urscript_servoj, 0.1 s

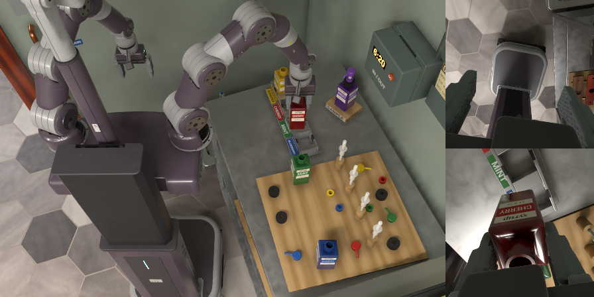R joints 58 28 26 96 -1 30 -57, 264 -522 231, -1 0 -100, 0 -100 0, 54. L joints -22 29 20 103 0 28 22, 411 47 244, 0 0 -100, 0 -100 0, 94. Torso joints 847. Base. Camera -732 -400 1511, 54 8 -84, 3 -100 -8
servoj([1.0173, 0.4964, 0.4542, 1.6752, -0.0146, 0.5187, -1.0035]) # right
rq_move(109) # right
servoj([-0.3816, 0.5002, 0.3448, 1.8004, -0.0011, 0.4963, 0.3825]) # left
rq_move(0) # left
set_torso([0.847])
set_base([0.000, 0.000, 0.0000])

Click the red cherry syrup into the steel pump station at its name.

servoj([0.9020, 0.6056, 0.4345, 1.5653, 0.0083, 0.5366, -1.0128]) # right
rq_move(131) # right
servoj([-0.3811, 0.4997, 0.3453, 1.8015, 0.0004, 0.4956, 0.3807]) # left
set_base([0.000, 0.000, -0.0004])
